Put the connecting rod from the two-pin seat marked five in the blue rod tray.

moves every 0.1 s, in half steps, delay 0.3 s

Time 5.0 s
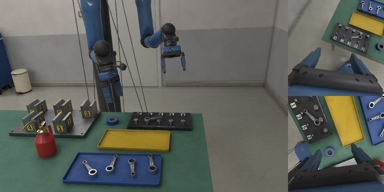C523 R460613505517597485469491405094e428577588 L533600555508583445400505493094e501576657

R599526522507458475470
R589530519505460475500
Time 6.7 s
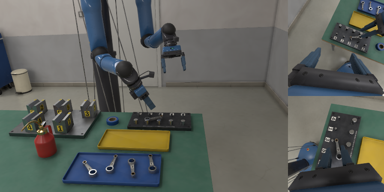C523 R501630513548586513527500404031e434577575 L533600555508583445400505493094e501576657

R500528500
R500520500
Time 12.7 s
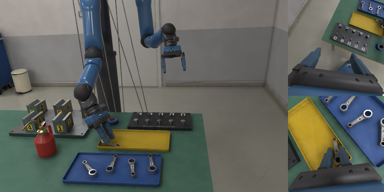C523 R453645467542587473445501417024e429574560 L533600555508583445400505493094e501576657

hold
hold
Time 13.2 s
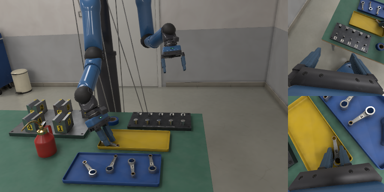C523 R454647467542587473445501417024e429574560 L533600555508583445400505493094e501576657

hold
hold
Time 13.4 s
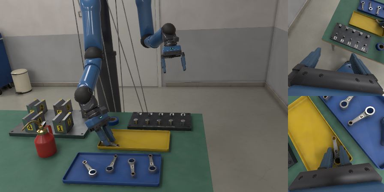C523 R454647467542587472445500417024e429574560 L533600555508583445400505493094e501576657

hold
R498498500
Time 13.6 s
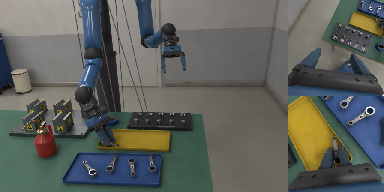C523 R454647467542587472445500417019e429574560 L533600555508583445400505493094e501576657

R498488500
R500474500
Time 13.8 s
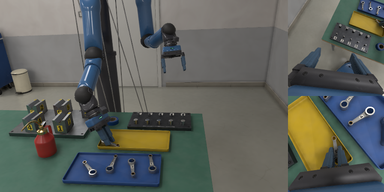C523 R454647467542587472445500417015e429574560 L533600555508583445400505493094e501576657

R500464502
R500458502
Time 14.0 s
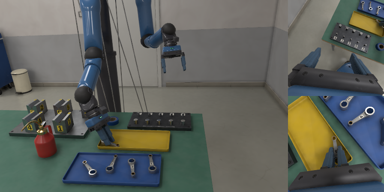C523 R453647467542587472445500417015e429574560 L533600555508583445400505493094e501576657

R500458500
R500462500
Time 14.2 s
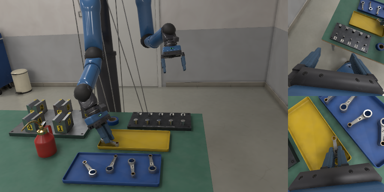C523 R453644467542586472445500417015e429574561 L533600555508583445400505493094e501576657

R500478500
hold
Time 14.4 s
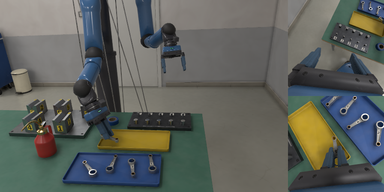C523 R453639467542586472445500417015e429574562 L533600555508583445400505493094e501576657

hold
hold
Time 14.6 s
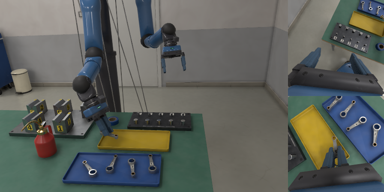C523 R453635467542587472445500417015e429575563 L533600555508583445400505493094e501576657

R494492481500502500500
R487486459500508500500
R480484436500516500500
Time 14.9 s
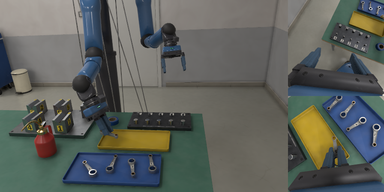C523 R453635467542587472445500417015e429575563 L533600555508583445400505493094e501576657

R476488418500522500500
R473496409502526500500
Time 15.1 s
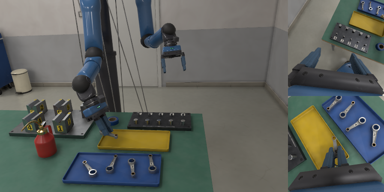C523 R453634465542586472444500417015e429574561 L533600555508583445400505493094e501576657

R473510413502526502500
R478532432500520502500
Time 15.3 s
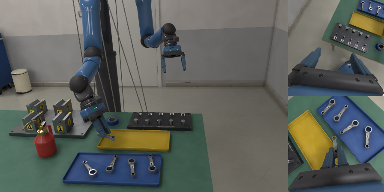C523 R451633459540586470439500420015e428572556 L533600555508583445400505493094e501576657

R484552456498514500500
R492554481498508500500
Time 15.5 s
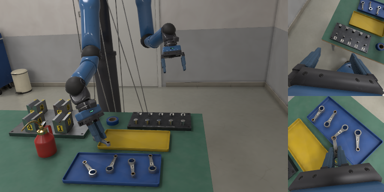C523 R448632448537587467432501427015e428569547 L533600555508583445400505493094e501576657

R498544496
R500532502
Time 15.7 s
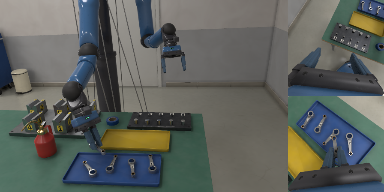C523 R445636440534587464426501432015e427565538 L533600554508583445400505493094e501576657

R500522504
R500510502
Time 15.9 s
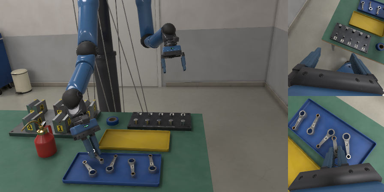C523 R444642437533587463424501435015e427561534 L533600554508583445400505493094e501576657

hold
hold
